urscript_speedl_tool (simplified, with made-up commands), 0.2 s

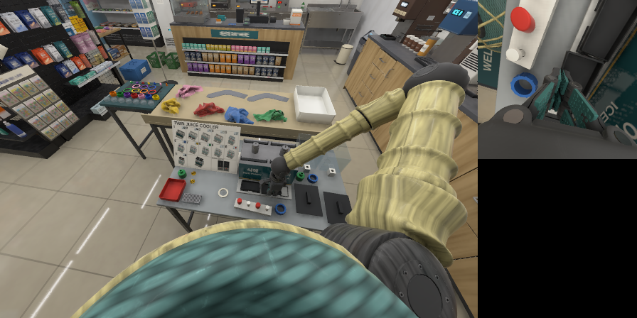R 178 780 410, -1 100 -1, 7 1 100, 2. Base. Head -21 50. Camera 852, 0 77 64, 100 0 0

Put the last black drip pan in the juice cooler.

speedl(in_tool([-0.081, 0.008, 0.026, -0.03, 0.04, 0.33]), a=5)
rq_move(255)
set_base([0.000, 0.000, 0.00])
set_head([0.00, 0.00])
